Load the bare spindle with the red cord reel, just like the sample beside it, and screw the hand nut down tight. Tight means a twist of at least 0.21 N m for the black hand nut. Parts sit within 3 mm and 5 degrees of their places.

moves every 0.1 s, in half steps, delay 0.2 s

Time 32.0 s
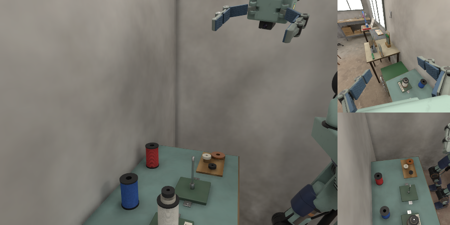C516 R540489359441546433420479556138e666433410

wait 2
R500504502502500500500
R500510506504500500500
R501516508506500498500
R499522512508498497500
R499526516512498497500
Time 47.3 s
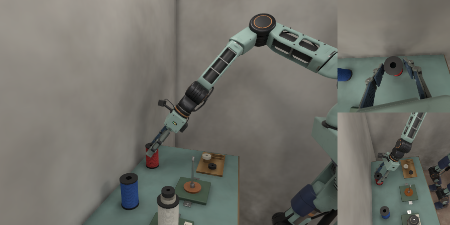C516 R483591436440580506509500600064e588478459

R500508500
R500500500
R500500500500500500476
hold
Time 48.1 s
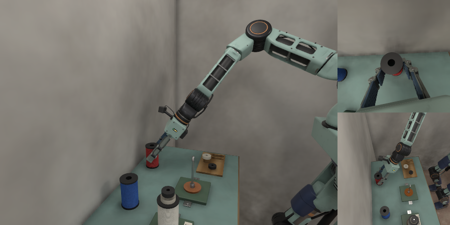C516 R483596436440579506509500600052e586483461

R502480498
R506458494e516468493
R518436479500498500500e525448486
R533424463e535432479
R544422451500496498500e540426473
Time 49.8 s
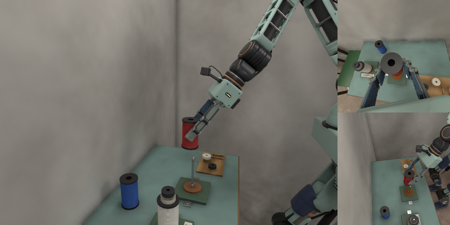C516 R518557396439579501500499600052e613443436

hold
hold
hold
R500518500
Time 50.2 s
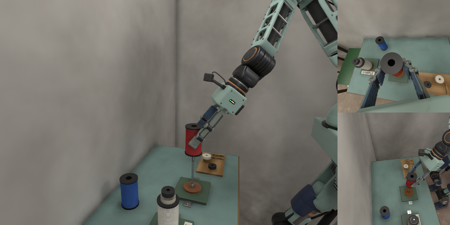C516 R520561394440580500500500600052e610445437

R500542500
R500570500e439556541
R500586502
R500586500
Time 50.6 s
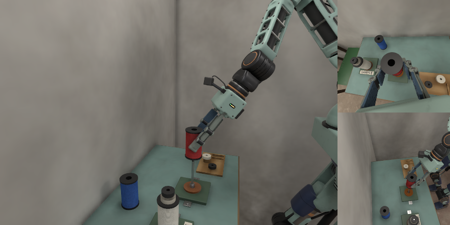C516 R520565394440580500500499600052e606448439

R502572498
R502554500
R500540500
R500530500
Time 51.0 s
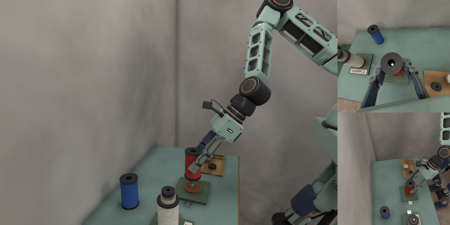C516 R520581394440580500500500600052e592464447

R502524500500500500517
R502514500
hold
hold
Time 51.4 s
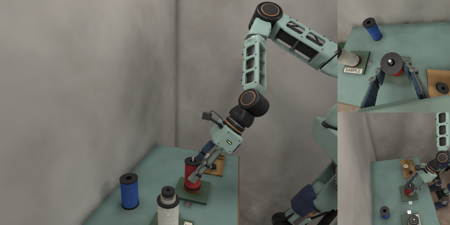C516 R520590394439580500500500600052e587471449

hold
hold
R506482500
R514460501
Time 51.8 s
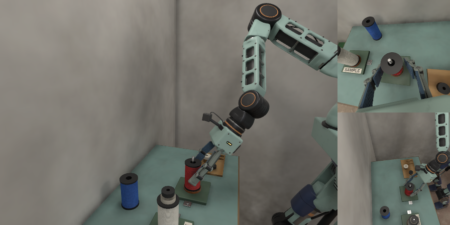C516 R520591394439579500500500600069e586471450

R522434504500502498500
R529420512500506498497e574416476
R537422533500508498500e593416479
R542436559500510496495e603422480
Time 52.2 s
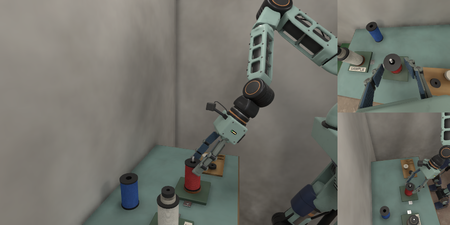C516 R523583395440580500500500600069e593462447

R538464579500510496500e592444491
R535490594500512496496e573470507
R530514600500512496500e548494527
R526528600500510496495e529510542
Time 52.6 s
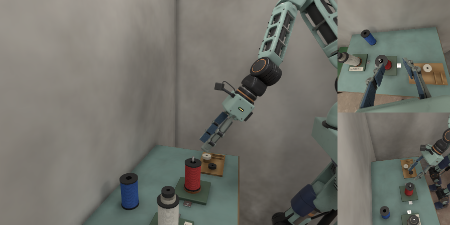C516 R531569406441581504507500600062e614446444

R521542595500510496500e514526557
R519552591500510496497e507538564
R515556573500510496500e499548564
R512556555502508496500e490552561
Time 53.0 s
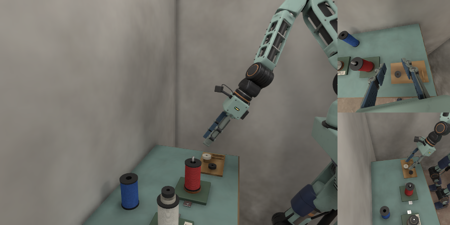C516 R538576430445583509516500599052e621448453

R506546532502504498500e485544545
R501534512e484534529
R500518502e489520515
Re496506504
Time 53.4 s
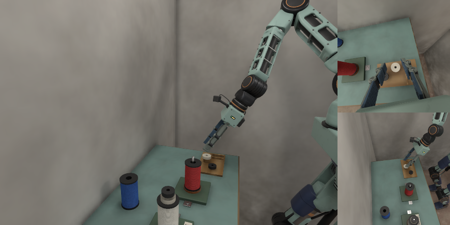C516 R540587441447584511520500598051e620459466

hold
hold
R500514498500502500503
R502526496500502500495
R500532498
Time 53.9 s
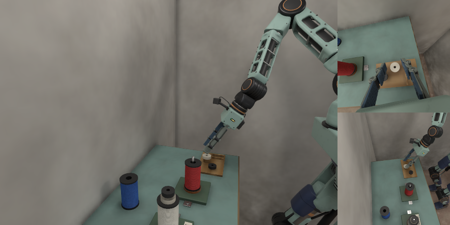C516 R540589441447584511520500598051e619461468

R500528500
R500518500
R500508498
R500504498
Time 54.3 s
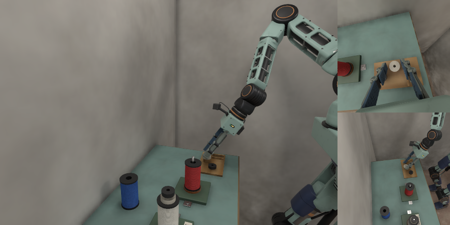C516 R540595441447584512521500598046e616468472

hold
R500500502
R500500502500500500477
hold
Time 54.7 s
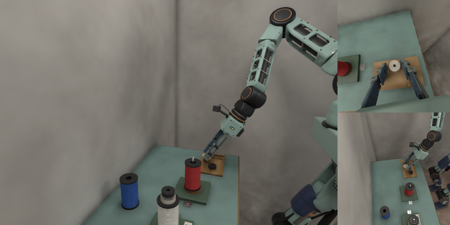C516 R540596440447584512521500598046e615470473

hold
hold
hold
hold
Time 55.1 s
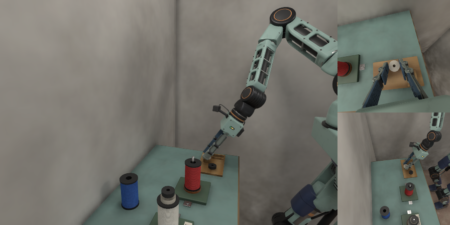C516 R540596440447584512521500598035e615470473

R500484500
R500466498
R495450486500498500500
R488440475500494500500
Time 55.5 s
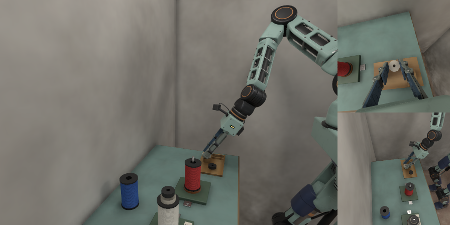C516 R540594441447584512521500598035e616468472

R480436453500492500500
R473436436500490500500
R468438424500490500500
R466444422498490500500
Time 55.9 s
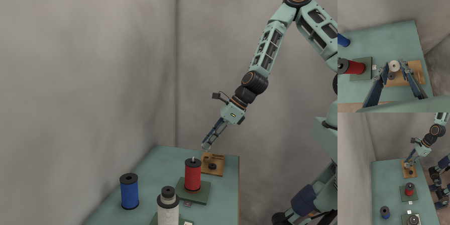C516 R537581433446584509517500599035e619455461

R464448420498488500500e495466432
R464452416500488500500e494476442
R464458416500488500500e489488455
R464464416500490500500e482496471
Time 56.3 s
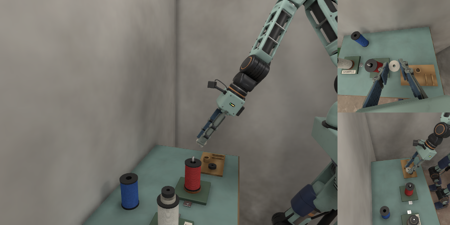C516 R530570417446584505509500600035e617444443

R468478424498492500500
R473494438498492502500
R483510461
R493520484500498500500
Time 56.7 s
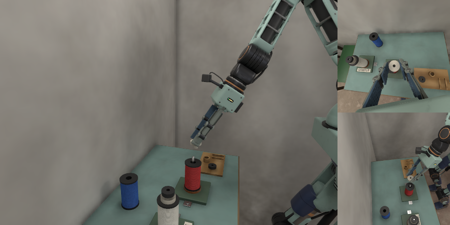C516 R523562399446584501502500600035e613443435

R498514498
R500504500
hold
hold
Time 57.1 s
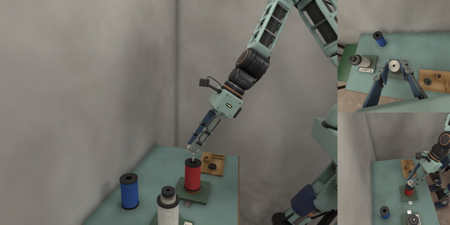C516 R520565394446584500500500600035e607446435

hold
R500504502
R500510502
R500512502
R500512500
